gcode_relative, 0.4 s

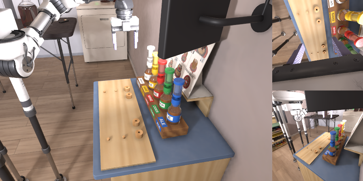R 652 152 307, 1 0 -100, 98 18 1, 80. Base. Camera 674 -652 606, 3 83 -56, 100 -3 1

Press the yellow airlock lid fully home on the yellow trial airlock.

M2
